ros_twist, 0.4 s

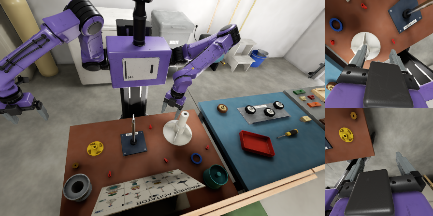R 338 -497 264, 0 0 -100, 0 -100 0, 94. L 384 109 220, 14 -14 -98, -72 -70 -1, 68. Base. Camera 816 -153 829, -59 29 -75, 28 95 15

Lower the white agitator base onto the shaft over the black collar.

right_twist: {linear: {x: 0.000, y: 0.000, z: 0.000}, angular: {x: 0.00, y: 0.00, z: 0.00}}
right_gripper: {position: 0.094}
left_twist: {linear: {x: 0.009, y: 0.166, z: 0.025}, angular: {x: 0.24, y: 0.23, z: 0.01}}
left_gripper: {position: 0.068}
cmd_vel: {linear: {x: 0.000, y: 0.000}, angular: {z: 0.000}}
